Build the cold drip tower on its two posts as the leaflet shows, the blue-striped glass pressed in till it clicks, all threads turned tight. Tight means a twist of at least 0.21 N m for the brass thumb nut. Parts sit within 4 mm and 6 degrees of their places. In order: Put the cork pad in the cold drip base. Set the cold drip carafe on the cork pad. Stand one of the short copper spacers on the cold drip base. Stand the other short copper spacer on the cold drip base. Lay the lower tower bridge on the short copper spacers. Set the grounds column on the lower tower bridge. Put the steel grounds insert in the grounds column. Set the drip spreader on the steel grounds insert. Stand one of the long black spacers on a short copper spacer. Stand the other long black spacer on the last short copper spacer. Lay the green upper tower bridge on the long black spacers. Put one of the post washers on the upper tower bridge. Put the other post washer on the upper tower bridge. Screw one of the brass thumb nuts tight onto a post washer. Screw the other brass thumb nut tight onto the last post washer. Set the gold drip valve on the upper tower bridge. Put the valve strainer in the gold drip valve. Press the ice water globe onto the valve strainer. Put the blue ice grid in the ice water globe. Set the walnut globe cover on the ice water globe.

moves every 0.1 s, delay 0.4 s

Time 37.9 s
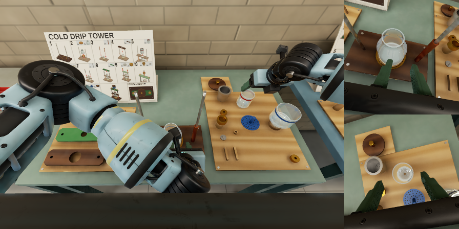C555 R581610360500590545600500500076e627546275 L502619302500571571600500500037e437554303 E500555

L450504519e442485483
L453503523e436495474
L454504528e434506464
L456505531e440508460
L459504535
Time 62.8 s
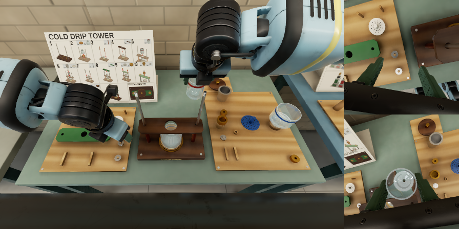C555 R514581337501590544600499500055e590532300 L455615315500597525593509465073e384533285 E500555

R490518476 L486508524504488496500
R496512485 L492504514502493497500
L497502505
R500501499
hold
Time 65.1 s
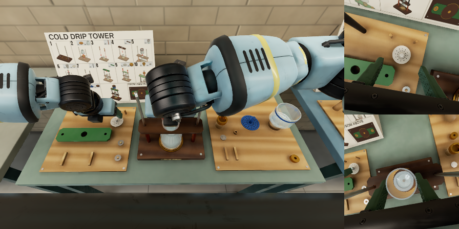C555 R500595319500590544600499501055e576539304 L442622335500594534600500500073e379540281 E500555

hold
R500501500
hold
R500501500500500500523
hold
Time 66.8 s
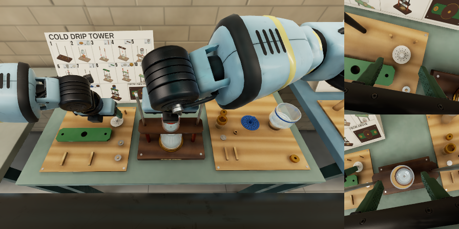C555 R501583317500590543600499501078e578531303 L442622335501594534600500500073e379540281 E500555

R537511532498500500500
R538516529497500500500
R539520527497501500500
R539523526498501500500
R538525525498500500500
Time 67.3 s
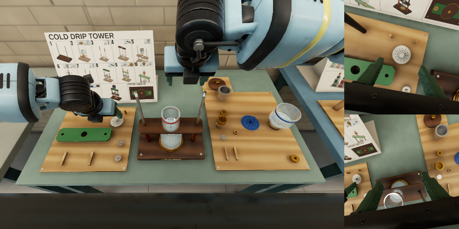C555 R515578337500593538600499501078e591532300 L442622335501594534600500500073e379540281 E500555

R536526524498500501500
R536528523497500501500
R536529523497500500500
R534529523498500500500
R533529522498500500500
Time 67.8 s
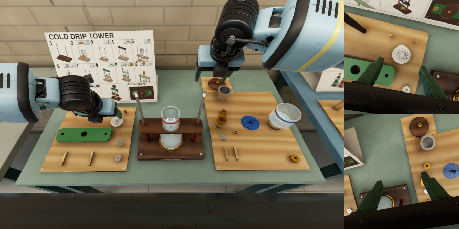C555 R536590352500595533600500500078e603540295 L442622335501594534600500500073e379540281 E500555

R531528520498500500500
R524522515
R516515509499501500500
R508506504
R502502501
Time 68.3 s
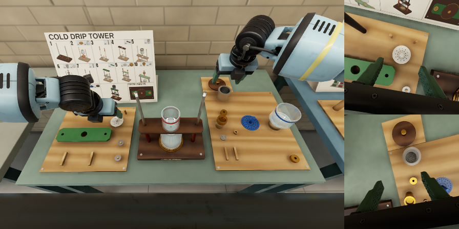C555 R555606364499596527600500501078e607547292 L442622335500594534600500500073e379540281 E500555

hold
hold
R500507505
R499516510
R498522512500499499500
R499523512
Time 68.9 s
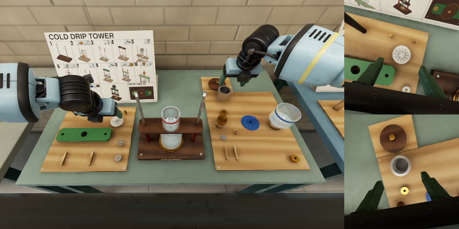C555 R561612368500597526600501500078e607549292 L442622335500594534600500500073e379540281 E500555

R499522510
R500519508
R500516505
R500513504
hold
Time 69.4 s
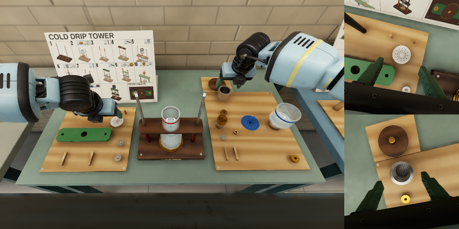C555 R561622373500597526600500501078e600555295 L442622335500594534600500500073e379540281 E500555

R500502500
hold
hold
R500500500500500500460 L500500500500500500461
R500500500500500500460
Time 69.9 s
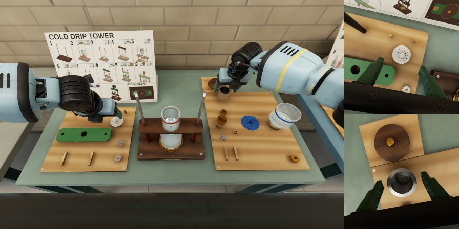C555 R561628375500597526600500501078e598557296 L442622335500594534600500500073e379540281 E500555

R500500500500500500460
R500500500500500500460
R500500500500500500490
R500500500500500500490
R500498500500500500490
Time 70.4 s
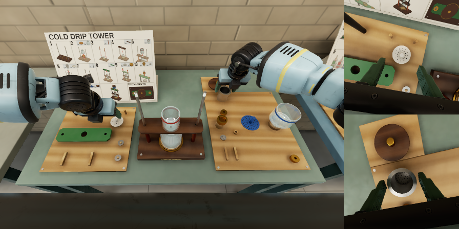C555 R561628375500597526600500501058e598558296 L442622335500594534600500500052e379540281 E500555

R499487500
R497474498
R489463490
R481458482
R476458477e508477499
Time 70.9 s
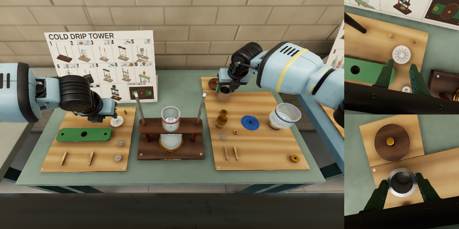C555 R561626375500597526600500501057e598556296 L442622335500594534600500500034e379540281 E500555

R474462474e505478500
R471465471
R470467469
R469468468
R468470468
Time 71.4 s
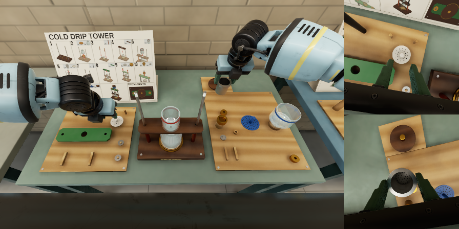C555 R551605365500596527600500501057e603545295 L442622335501594534600500500034e379540281 E500555

R467472468
R465473467
R464475467
R464477467 L500502501
R463480467 L500512505e505503505
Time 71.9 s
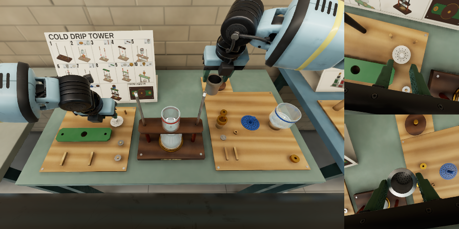C555 R534588348500596527600500501057e600537296 L442622335500594534600500500034e379540281 E500555

R461482467 L500522509501499501500e510508509
R462488468 L500527511
R463492470 L500526510
R472499475 L499523508
R481502482 L500517507
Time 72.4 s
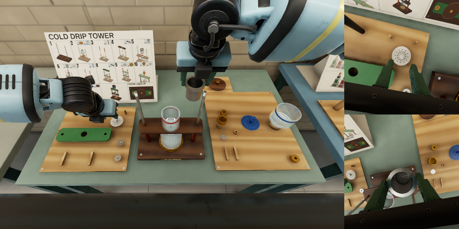C555 R513576330500596527600500500057e588530301 L442627337500594534600500500034e381541283 E500555

R491502491 L500509504
hold
L500500500
hold
hold
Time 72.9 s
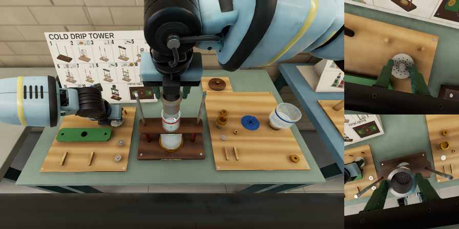C555 R500575319500596527600500500057e576528303 L442638341499594534600500501034e385548285 E500555

R500502500
R501504499
R501505499
R500505500
R500504500
R500504500
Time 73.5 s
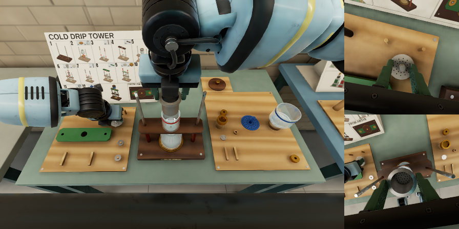C555 R500575319500596526600500500057e577529303 L442638341499594535600500501034e385548285 E500555

R500504500
R500505500
R500505500
R500504500
R500504500
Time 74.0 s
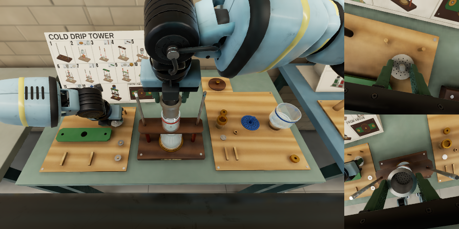C555 R500578319500596526600500501057e577530303 L442638341499594535600500501034e385548285 E500555

R500504500
R500503500
hold
hold
hold
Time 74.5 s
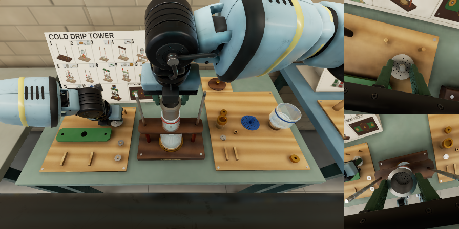C555 R500580319500596526600500501057e577531303 L442638341499594535600500501034e385548285 E500555

R500504500
R500512499
R500518499
R500520500
R500518500
R500513500
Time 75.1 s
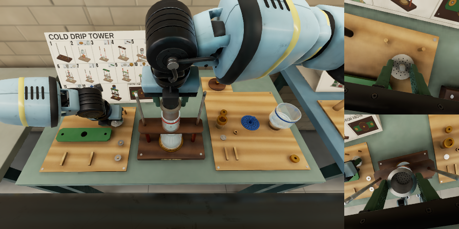C555 R500583318500596526600500501057e577533304 L442638341499594535600500501034e385548285 E500555

R500507499
hold
hold
hold
R500500500500500500516 L500500500500500500466
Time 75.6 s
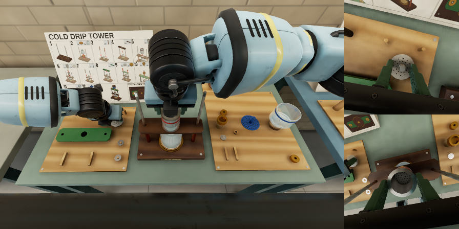C555 R500591318500596526600500501057e577538304 L442638341499594535600500501034e385548285 E500555

hold
hold
hold
hold
hold
R500494499 L500494500
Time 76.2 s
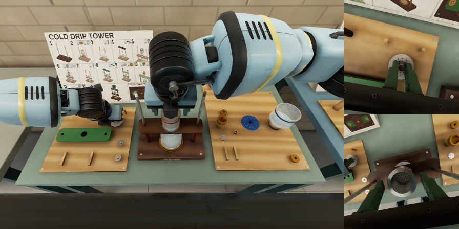C555 R500592318500596527600500501073e577538304 L442638341499594535600500501012e385548285 E500555

R501483496 L501482500
R504473501499498499500 L504468501e497481499
R509470512498497499500 L509458500e500476501
R516474524496496499500 L515454501e502476502
R524484534496495499500 L521454501e507477505
R530496537496495499500 L525456500e511477507
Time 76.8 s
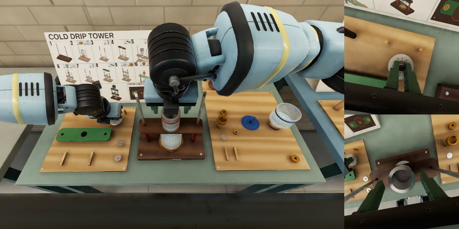C555 R501585318500597526600499502073e578534304 L443630341500594535600500501011e384543285 E500555

R534508535496495499500 L528457498e513480508
R537518530496494499500 L530458496e516480509
R537526523496494499500 L531461494e518479509
R536530518497495499500 L533461493e521477509
R536534515496495499500 L534463491e523478509
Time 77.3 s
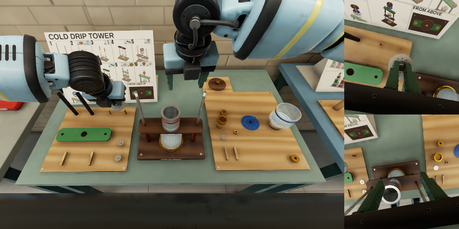C555 R514579335500598519599498511073e587532301 L454605341499594535600500501011e388531287 E500555

R536536513496495499500 L536466488e525481509
R534536512496495500500 L538469485e526480508
R534538510496495500500 L539477480e528483508
R533537511497495499500 L541484477500501499500e533488509
R533538510496495499500 L541495474e534492509
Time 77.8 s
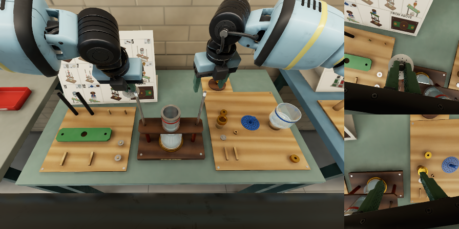C555 R535596345500599510598498522073e599541297 L473584336499594535600500501011e400519292 E500555

R531535511497495500500 L537504472
R527531508497495500500 L530511475
R520522506498497500500 L520512482
R511513504499498500500 L511509489499500500500
R504505501
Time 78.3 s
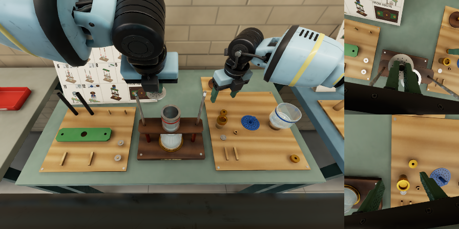C555 R553616350500600502595499531073e605551293 L494578323500594535600500500011e417513297 E500555

hold
hold
hold
L500501500
L500503500
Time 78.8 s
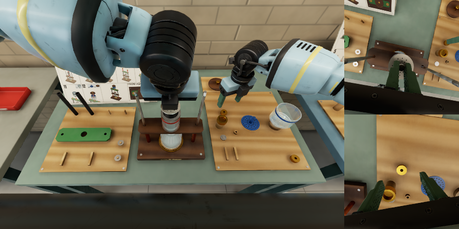C555 R559622352500600500594500535073e605554292 L500582317500594534600500500011e424514299 E500555

L500505499
L501505499
L501505500501500500500
L500505500
L500505499
L500505500
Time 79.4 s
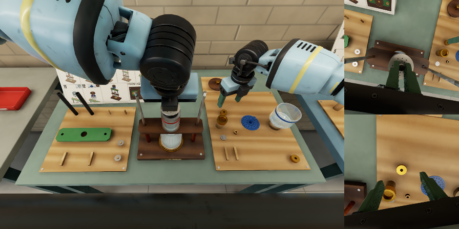C555 R559622352500600500594500535073e605554292 L500584317500594534600500500011e424515299 E500555

L500505500
L499505500
L499505500
L500505501
hold
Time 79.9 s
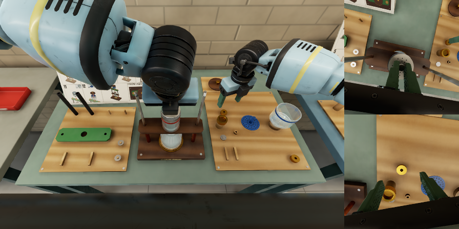C555 R559622352500600500594500535073e605553292 L500586317500594535600500500011e424517300 E500555

L500501500
hold
hold
L500502500500500500526
hold
hold
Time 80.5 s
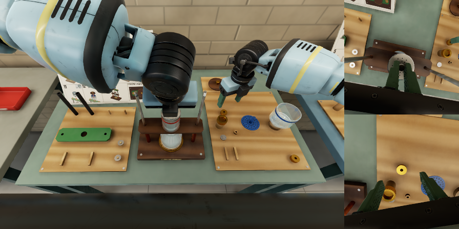C555 R559622352500600500594500535073e605554292 L500588317500594535600500500011e424518300 E500555

hold
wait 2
L500493497
L499482493
L492476486501500500500
R500500500 L479478479503500500500
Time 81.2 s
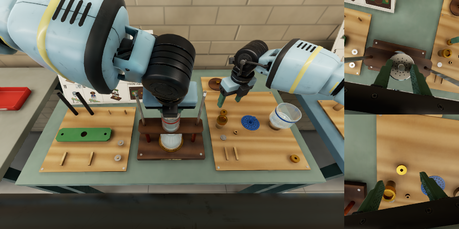C555 R559622352500600500594500535073e605554292 L500589317500594535600500500037e424518300 E500555

L466488478505500500500e469487488
L456502482506500500500e462494486
L451513491506500500500e457504485
L451521500506500500500e455515485
L454524508506500500500e456518483
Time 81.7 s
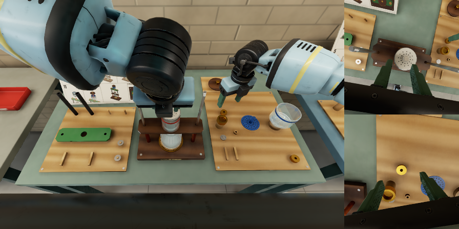C555 R559622352500600500594500535073e605553292 L494579310500592538600500500037e416511296 E500555

L456528514505500501500
L458527519505499501500
L460526523506499500500
Re499500500 L460528525506500500500e466522476
L459527526506500500500e470518474
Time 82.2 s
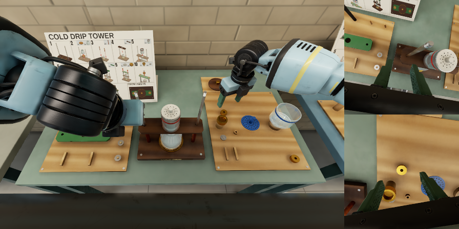C555 R559622351500600500594500535073e606553292 L468588309500587549600500500037e391518287 E500555

L459525526507500500500
L459524526506500500500e473524471
L457522526506500500500e475524469
L455521524507500500500
L456521522506500500500
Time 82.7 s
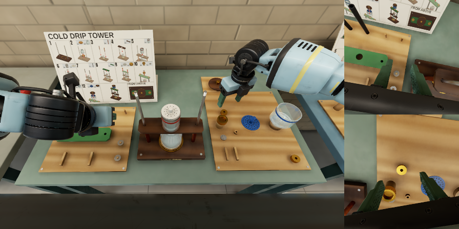C555 R559622352500600500594500535073e605554292 L446603322500582558600500500037e373531273 E500555

L457519522506499500500e488517477
L464518519505499501500
L474515514504500500500
L486508510
L494503504501500500500
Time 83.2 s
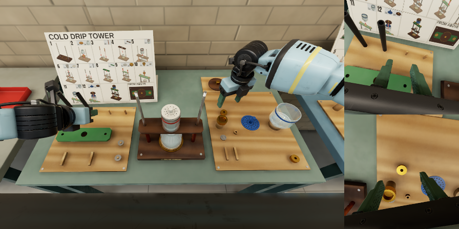C555 R559623352500600500594500535073e605554292 L422616336500574567600500500037e363542259 E500555

hold
hold
hold
L501506507
L500513514
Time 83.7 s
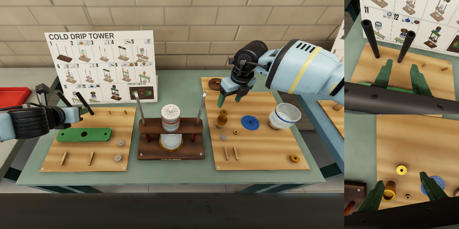C555 R559623352500600500594500535073e605554292 L412621341500571570600500500037e362544256 E500555

L500517518
L500517518501500500500
L500515517
L500513514
L500511512e508503512
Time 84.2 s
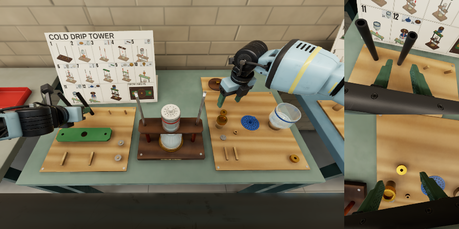C555 R559623352500600500594500535073e605554292 L412626346500571570600500500037e365546261 E500555

L500510509
L500505505
hold
hold
L500499500500500500463
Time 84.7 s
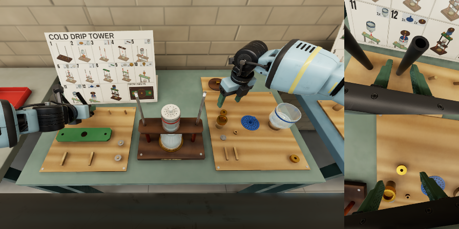C555 R559623352500600500594500535073e605554292 L412633354500571571600500500037e369549268 E500555

hold
hold
hold
hold
hold
L500498500
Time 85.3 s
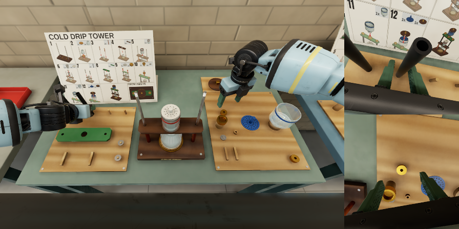C555 R559623352500600500594500535073e605554292 L412633354500571571600500500015e369550268 E500555

L500488500
L501476500
L504465499
L508459499e496479496
L518458497e500479501
L528459495e503481505
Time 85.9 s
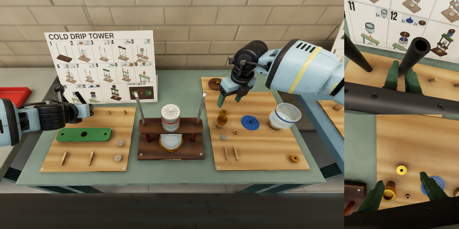C555 R559623352500600500594500535073e605554292 L412630354500570571600500500014e368547266 E500555

L535462495
L539465494
L541468493
L542469492e517484520
L543470491e522483523
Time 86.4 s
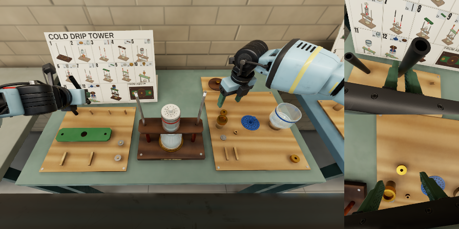C555 R559622352500600500594500535073e605554292 L424605352500570571600500500014e368537267 E500555

L544472491e525481524
L543474489
L543471489
L544474488
L544474488e535479520
